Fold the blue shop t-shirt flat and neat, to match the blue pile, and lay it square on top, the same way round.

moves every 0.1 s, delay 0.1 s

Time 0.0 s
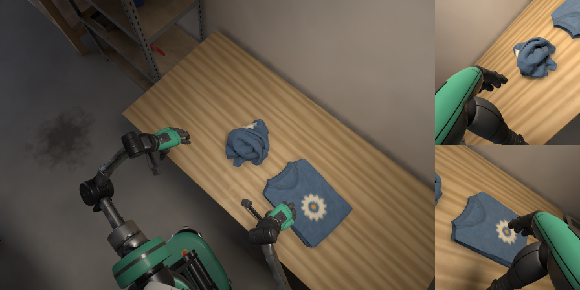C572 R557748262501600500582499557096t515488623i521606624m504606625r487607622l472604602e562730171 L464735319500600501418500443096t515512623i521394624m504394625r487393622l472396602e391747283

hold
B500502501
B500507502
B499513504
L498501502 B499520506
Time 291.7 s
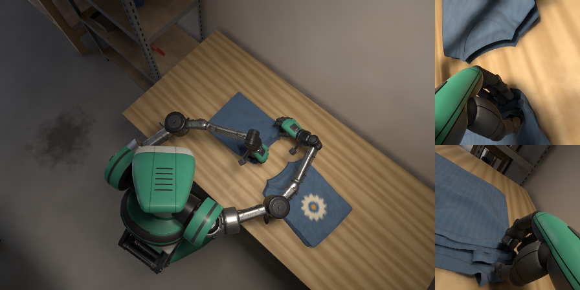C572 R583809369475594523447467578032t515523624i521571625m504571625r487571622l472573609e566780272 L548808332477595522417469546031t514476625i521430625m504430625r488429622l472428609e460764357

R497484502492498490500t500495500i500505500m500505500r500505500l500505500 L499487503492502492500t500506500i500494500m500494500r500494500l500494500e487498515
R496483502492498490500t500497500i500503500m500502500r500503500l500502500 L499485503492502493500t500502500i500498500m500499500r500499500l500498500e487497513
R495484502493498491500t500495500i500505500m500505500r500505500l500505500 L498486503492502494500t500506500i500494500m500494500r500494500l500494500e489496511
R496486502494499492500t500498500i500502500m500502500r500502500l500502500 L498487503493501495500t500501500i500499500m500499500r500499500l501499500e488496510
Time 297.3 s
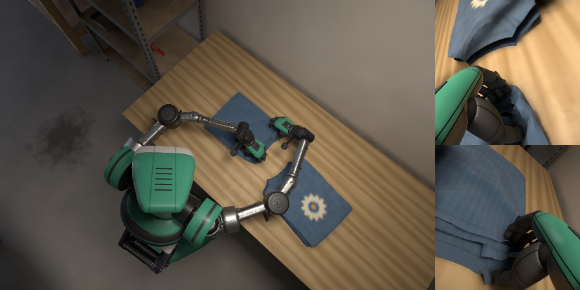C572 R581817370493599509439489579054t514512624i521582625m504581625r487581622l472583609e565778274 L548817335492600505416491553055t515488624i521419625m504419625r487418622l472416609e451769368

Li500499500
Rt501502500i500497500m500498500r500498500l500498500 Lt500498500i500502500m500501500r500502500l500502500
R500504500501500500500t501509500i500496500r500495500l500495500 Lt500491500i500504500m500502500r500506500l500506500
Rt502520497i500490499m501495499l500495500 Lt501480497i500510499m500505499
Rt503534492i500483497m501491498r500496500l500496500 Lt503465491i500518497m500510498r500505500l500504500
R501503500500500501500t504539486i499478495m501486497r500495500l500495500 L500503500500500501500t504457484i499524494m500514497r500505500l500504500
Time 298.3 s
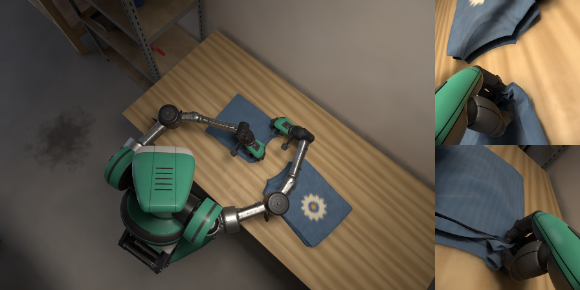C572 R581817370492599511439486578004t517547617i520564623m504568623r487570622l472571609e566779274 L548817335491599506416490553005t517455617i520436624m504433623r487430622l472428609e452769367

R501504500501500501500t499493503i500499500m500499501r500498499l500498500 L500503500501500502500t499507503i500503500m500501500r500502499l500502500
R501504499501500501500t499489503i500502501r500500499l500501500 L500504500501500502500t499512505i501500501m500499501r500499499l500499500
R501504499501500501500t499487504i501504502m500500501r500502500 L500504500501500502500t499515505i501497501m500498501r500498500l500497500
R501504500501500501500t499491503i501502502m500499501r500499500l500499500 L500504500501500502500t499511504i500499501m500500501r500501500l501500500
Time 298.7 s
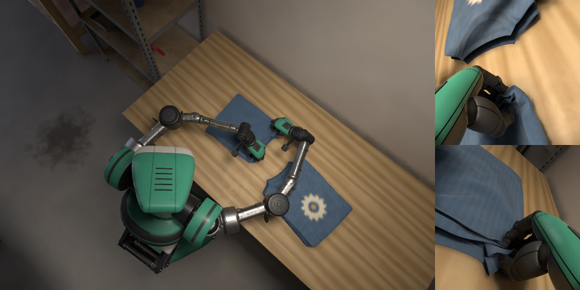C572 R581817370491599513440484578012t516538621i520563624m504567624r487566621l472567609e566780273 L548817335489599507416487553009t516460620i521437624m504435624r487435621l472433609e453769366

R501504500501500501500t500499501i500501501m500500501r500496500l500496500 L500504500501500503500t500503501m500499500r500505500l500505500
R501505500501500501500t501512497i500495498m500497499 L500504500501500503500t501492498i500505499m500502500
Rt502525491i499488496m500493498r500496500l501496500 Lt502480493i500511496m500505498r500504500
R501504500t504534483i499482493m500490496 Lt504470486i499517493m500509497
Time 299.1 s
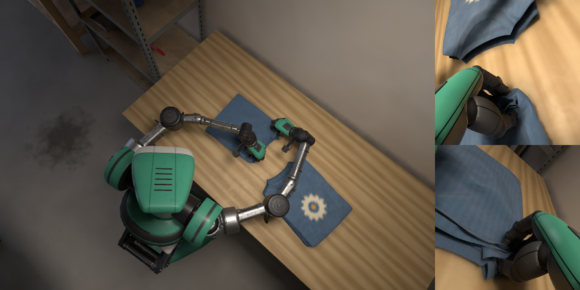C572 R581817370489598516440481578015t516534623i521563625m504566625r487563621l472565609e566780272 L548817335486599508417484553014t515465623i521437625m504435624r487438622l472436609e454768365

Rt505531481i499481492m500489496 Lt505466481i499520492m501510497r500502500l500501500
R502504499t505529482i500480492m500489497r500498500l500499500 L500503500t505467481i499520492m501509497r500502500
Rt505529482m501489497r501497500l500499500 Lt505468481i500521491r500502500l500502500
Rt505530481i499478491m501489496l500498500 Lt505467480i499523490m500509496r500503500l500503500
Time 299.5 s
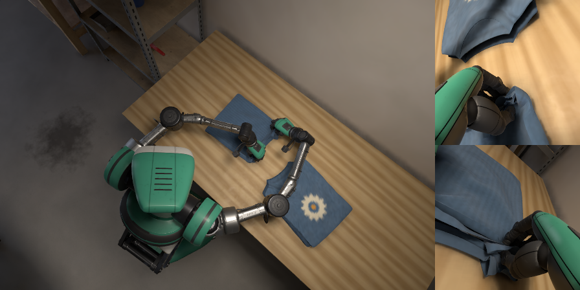C572 R580817370489598516440480577002t516545620i520561624m504563624r487562622l473562609e566781272 L548817335486599508417484553003t516457621i520439624m505439624r487439622l472438609e454768365

Rm501488496r500496499l500498500 Lm500510496r500504500
Rt505531481i499477491r500496499l500498500 Li493522491m500511496l501502500
Ri504477491 Lt503466479i489519492r500504499l501502500
R502505500l500499500 Lt503465479m500512496
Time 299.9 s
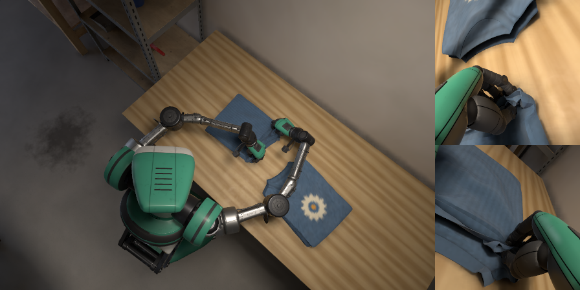C572 R580817370489598516440480577001t514546620i516561624m504562624r487560622l473560609e566781272 L548817335486599508417484553002t518458621i530442624m504439624r487440623l472440609e454768365

Rt506531480i503475490m500488495r500496500l500499500 Li493522490r500504499l500502500
Li500525489
R502505499l500499500 Lt507465478m501512495l500502500
Li501526489r501503499
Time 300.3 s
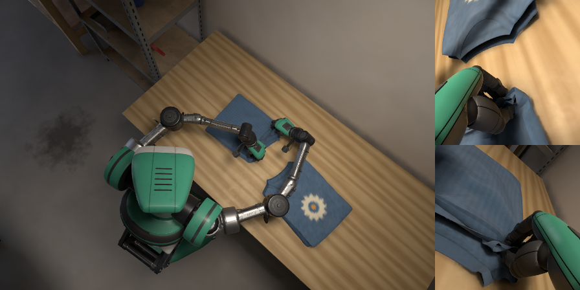C572 R580817370489598517440480577000t515546620i518561625m504561624r487559623l473559609e566781272 L548817335486599508417484553001t515456621i519440625m504441624r487443622l472443609e454768365

Ri502475489m501488495l500499500
Lr501503499
Li499526488r500504499
Rt505532479
Ll500501500
hold
Lm501512495
hold
Lt505464477
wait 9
R501503499 L500503501
R501502499498500500500 L499501501500500500500
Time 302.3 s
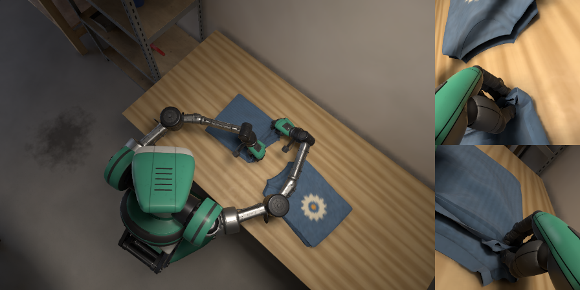C572 R580817371489598517440480577000t516546621i520561625m505561624r487559623l473558609e566781272 L548817335486599508417484553001t516457622i522440625m504441625r487444623l472444609e454768365

R501499500497500499500 L499498501500500499500
R501496500497501499500r501497499 L499495501
R500492501497501498500 L499492501499500498500
R500490500497500498500 L499489500498500498500t505463477
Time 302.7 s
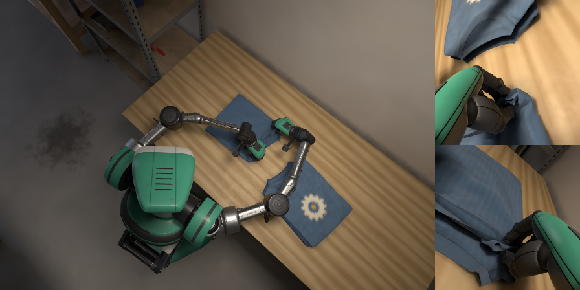C572 R581816370490598514440482578000t516546621i520561625m505560624r487558623l473558609e566780273 L548816335487599508416485553001t516457622i522441625m504441625r487444622l472445609e454768365

R499488501497500498500r500497499 L499488500498500498500
R499488501497500499500 L499489500499500498500
R499490501497500499500i500474489 L500490500499500498500i497526488m500513494r501503499l500501500
R500491500497500499500 L500491500499500498500i497527488
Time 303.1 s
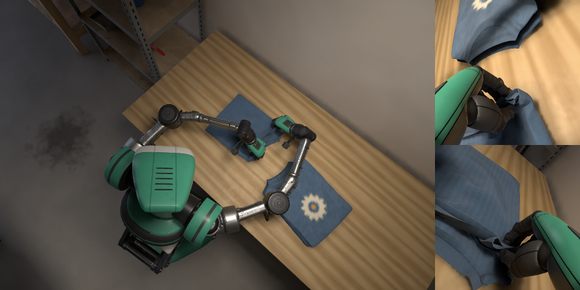C572 R581812371492599510440487579000t517546621i520561625m505560624r487558622l473558609e565777275 L548811335490599506416488553001t516457622i522440626m504441625r487444622l472445609e452767367

R499493500498500499500 L500493500
R499495500499500499500t505533479m500488496l500499500 L499495500t505463476r500503499
Li497527487
Lt505462476r500503499
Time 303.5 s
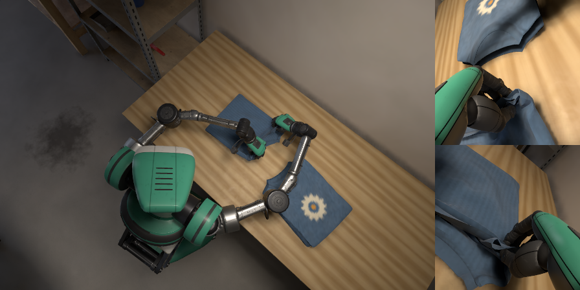C572 R580809371493599507439490579000t516545621i519561625m505560624r487557622l473558609e565775276 L548808335492600505416490553001t516457622i522441626m503442625r487445622l472445609e451766367

Ri501474488r500497499
Rt505534478m500488494 Lm502513494l500501500
R500500500 Lr501503499
hold
Ri500473488
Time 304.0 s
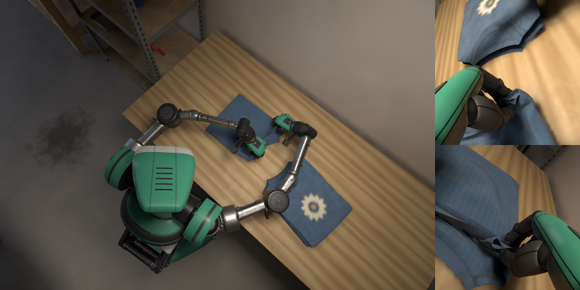C572 R580809371493600507439490579000t516545621i519561625m505559625r487556622l472557609e565775276 L548808335492600505416490553001t516457622i522440626m505441625r487445622l472446609e451766367

hold
Rl500499500
hold
hold
hold
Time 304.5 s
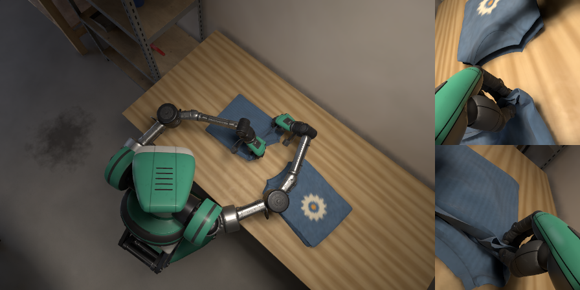C572 R580809371493600507439490579000t518545621i522561626m505559625r487556622l472556609e565775276 L548808335492600505416490553001t516457622i522440626m505441625r487445622l472446609e451766367

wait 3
R500496500 L500496500500500499500
R499492500 L499492500
R498486500499500499500 L498486500499500499500e496493501
R498482499 L497482499499500499500e496491501
R497478499499501499500 L497478500499500498500e496489501
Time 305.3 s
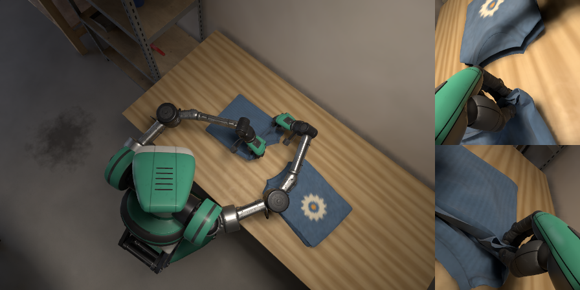C572 R580806371494600507439491579000t518545621i522561626m505559625r487556622l472556609e565774277 L547806335493600505416491553001t516457622i522440626m505441625r487445622l472446609e451765368

R497477499499501499500 L496477500499500498500
R497474500499500499500 L497474500499500498500
R497475500499500499500 L496474499499500498500
R496474500499500499500 L496474500499500498500
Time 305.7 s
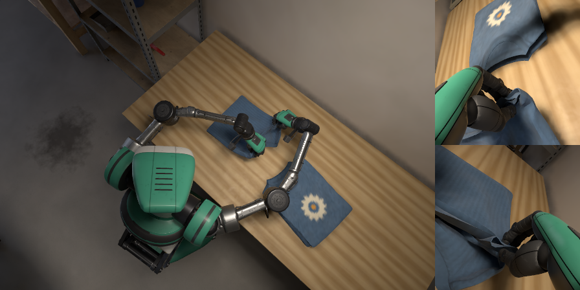C572 R579797370495600506440492580000t518545621i522561626m505559625r487556622l472556609e564770278 L546796335495600503416494554001t516457622i522440626m505441625r487445622l472446609e449761368

R497474500498500499500e495484506 L496475500498500498500
R497474500498500499500 L497474500
R497475500499501498500 L497474499499500499500e498488497
R497476499 L497476499499500498500
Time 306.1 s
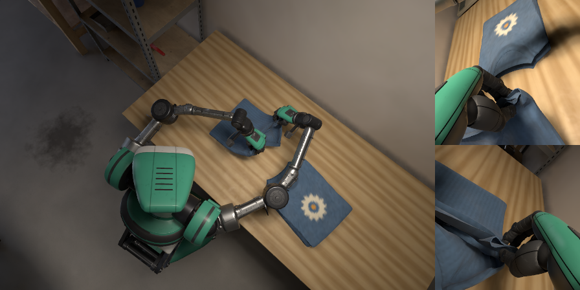C572 R578786370496600504440495580000t518545621i522561626m505559625r487556622l472556609e562764280 L545786335498600501416498553001t516457622i522440626m505441625r487445622l472446609e447758368

R497479499499500499500 L497479499
R498486500 L497486500499500499500
R499490500 L499490500
R500495500 L500494500
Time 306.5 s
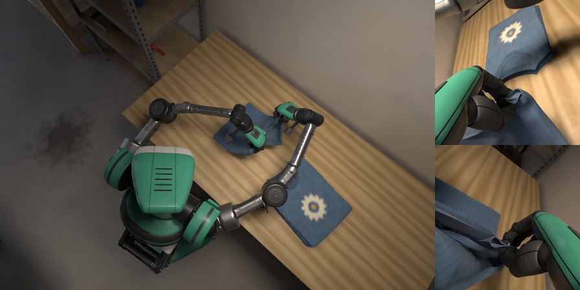C572 R577778370498600503440496580000t518545621i522561626m505559625r487556622l472556609e560760282 L544778335500600500416500554001t516457622i522440626m505441625r487445622l472446609e446754368

L500497499
hold
hold
hold
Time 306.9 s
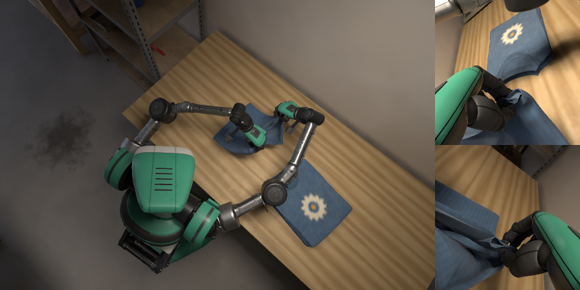C572 R577777370498600503440497580000t518545621i522561626m505559625r487556622l472556609e560759283 L544776335500600500416500554001t516457622i522440626m505441625r487445622l472446609e446754367

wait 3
R499495499 L499495499
R498491498500501500500 L498491498
R497484496 L497485496
R497481494500501499500 L497481495500501500500
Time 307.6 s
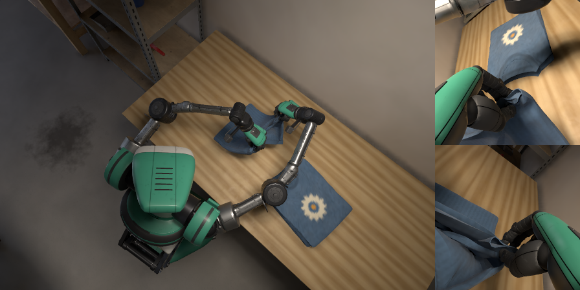C572 R577775370498600503441496580000t518545621i522561626m505559625r487556622l472556609e560758283 L543774335500600500416500554001t516457622i522440626m505441625r487445622l472446609e446753367

R497477492500502499500e500495499 L497477493e501487493
R498475491e498489496 L496476492500501500500e499481491
R498475489500502500500 L496476491500501499500e498479491
R498475488500502500500 L496476490500501499500e497479490
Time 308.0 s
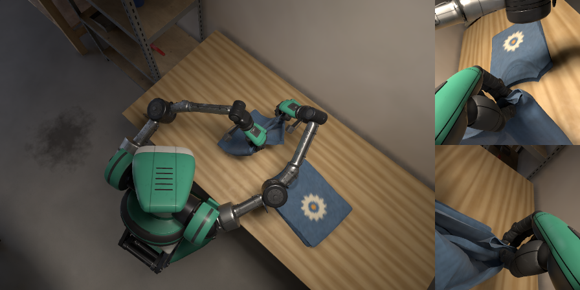C572 R576766367499600503442497582000t518545621i522561626m505559625r487556622l472556609e559756282 L542765332500600500416500555001t516457622i522440626m505441625r487445622l472446609e447748365

R497479487 L496478489500501500500e497481489
R498480487500502500500 L497479489500501500500e499482488
R498481486499502499500 L497481488500502499500e498483489
R499482485498503498500 L497482487499502499500e497484489
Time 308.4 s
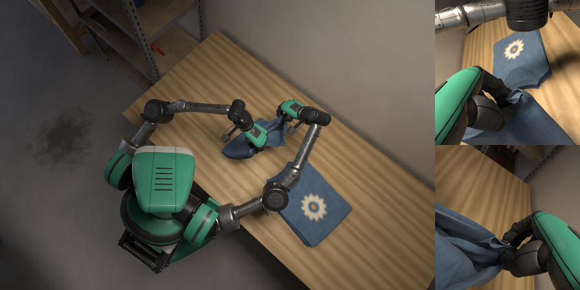C572 R575757361499600503445497583000t518545621i522561626m505559625r487556622l472556609e559751278 L541757328500600500417500556001t516457622i522440626m505441625r487445622l472446609e446740360

R499483484497503498500 L498483485499502499500e497485488
R500484481497503498500 L498483483498502498500e500488490
R501485479498503498500 L499485481
R502485478498503498500 L500485480498502498500
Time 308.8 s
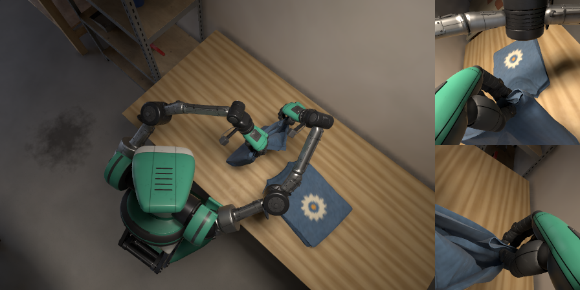C572 R575750354501600500448501586000t518545621i522561626m505559625r487556622l472556609e559748275 L540750321502600498419503559001t517457622i522440626m505441625r487445622l472446609e445734356

R502486477498503499500 L501486478
R502488476497502499500 L501487477499502499500
R502489477498502498500 L502489478499502499500
R502491479498502498500 L502492480499502499500
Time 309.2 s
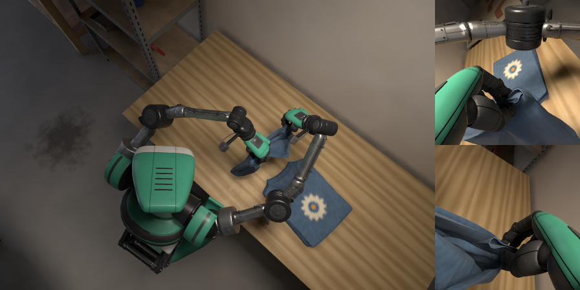C572 R576745345503600497452505587000t517545621i522561626m505559625r487556622l472556609e560747269 L541745312504600496421505561001t517457622i522440626m505441625r487446622l472446609e447732351

R502494483498502499500 L501493485499501499500
R502496488 L500495489499501499500
R501498494 L500497495
hold
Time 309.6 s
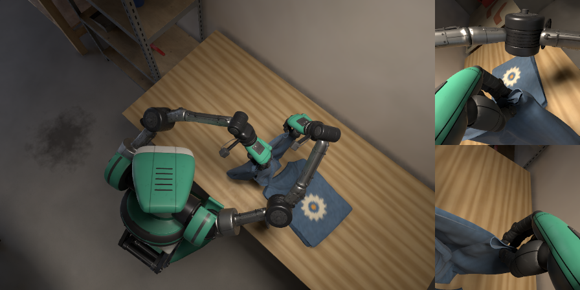C572 R577743338505600495453507588000t517545621i522561626m505559625r487556622l472556609e561746265 L541743306505600495422507562001t517457622i522440626m505441625r487446622l472446609e449731348

hold
hold
R499495499500500499500 L499496498e503503502
R498486498e500501509 L498489496501500500500e512511504
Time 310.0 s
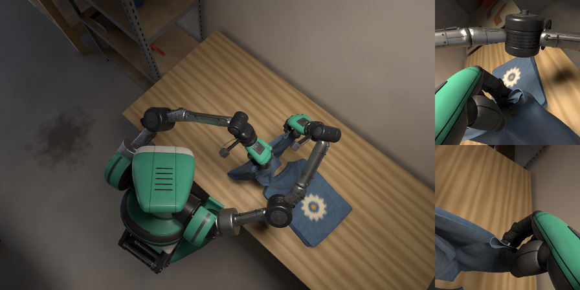C572 R577743338505600495453507588000t517545621i522561626m505559625r487556622l472556609e561746264 L541743306505600495422507562001t517457622i522440626m505441625r487446622l472446609e449731348

R497476497501501499500e499499518 L497479496501500499500e518513500
R498473498e495496523 L498474498e520511492
R500476499e492490520 L499477500e518507487
R501481501e492485512 L501481501e514502486
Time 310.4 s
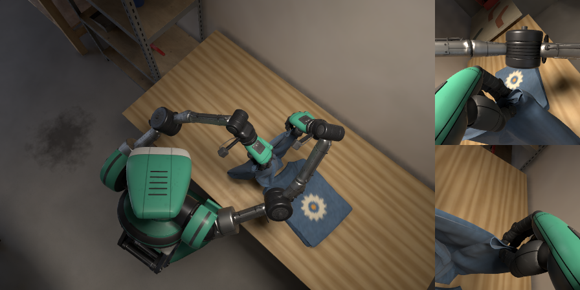C572 R577733337505600496454506589000t517545621i522561626m505559625r487556622l472556609e560745270 L541734305506600495422508562001t517457622i522440626m505441625r487446622l472446609e455736348

R501490502e495485503 L502489502500500501500e511503488
R501498503499500500500e498491499 L502497502e509507491
R501503502 L501502502e507508496
R501503502
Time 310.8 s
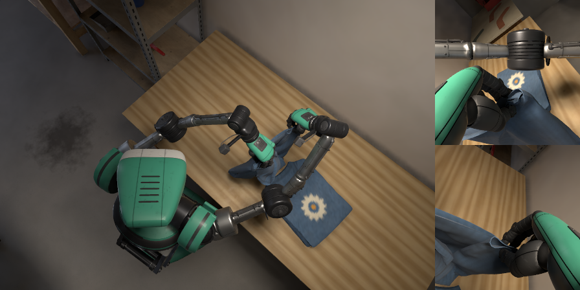C572 R577730338505600495454507589000t517545621i522561626m505559625r487556622l472556609e558740273 L541730306505600495422507562001t517457622i522440626m505441625r487446622l472446609e460737343

hold
L499498499500500500500
hold
hold
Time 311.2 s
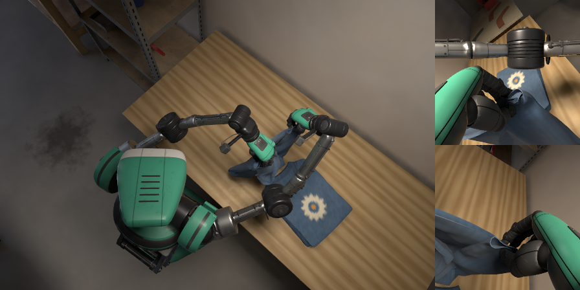C572 R578731338505600495454507589000t517545621i522561626m505559625r487556622l472556609e558740272 L541731307505600495422507562001t517457622i522440626m505441625r487446622l472446609e460739343

hold
hold
hold
hold
hold
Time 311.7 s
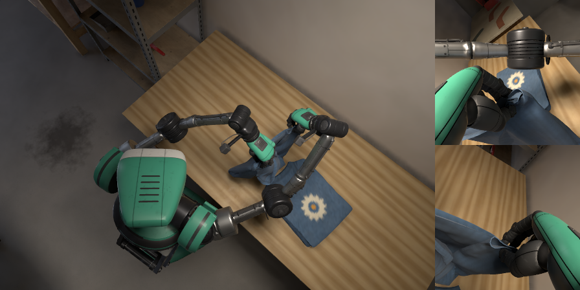C572 R577731338505600495454507589000t517545621i522561626m505559625r487556622l472556609e558740272 L541731306505600495422507562001t517457622i522440626m505441625r487446622l472446609e460738342

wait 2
B500497500
B499493500
B497487500
B496481499
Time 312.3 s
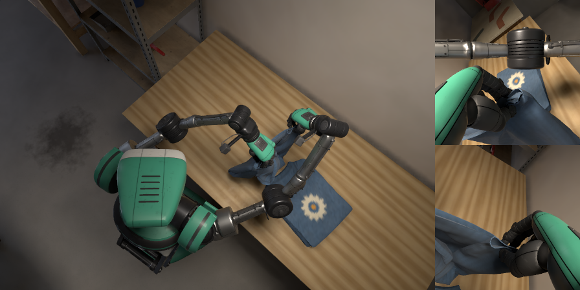C572 R578730338505600495454507589000t517545621i522561626m505559625r487556622l472556609e559740272 L542730306505600494422508562001t517457622i522440626m505441625r487446622l472446609e461738342

B496475499
B495471499
B493466500
B493462499
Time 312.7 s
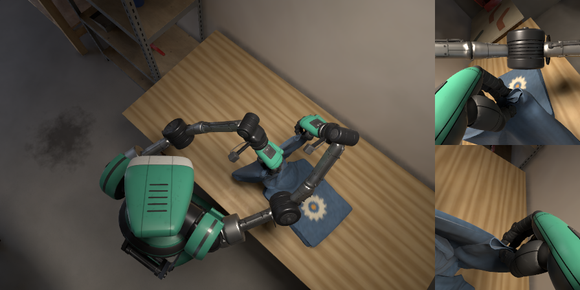C572 R585730331505600495454507589000t517545621i522561626m505559625r487556622l472556609e566740265 L549730299505600495422507562001t517457622i522440626m505441625r487446622l472446609e468738335

B492457499
B491454499
B490450499
B491447498
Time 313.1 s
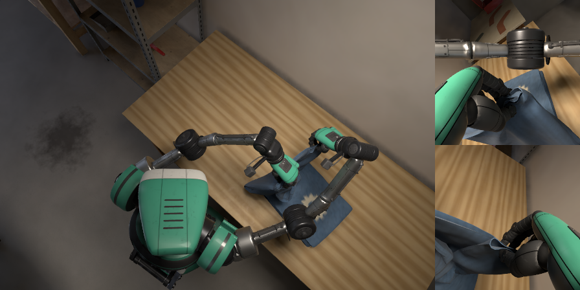C572 R598730318505600495455507589000t517545621i522561626m505559625r487556622l472556609e578740252 L562730287505600495422507562001t517457622i522440626m505441625r487446622l472446609e481738323

B490444499
B489443499
B489442498
B489441498
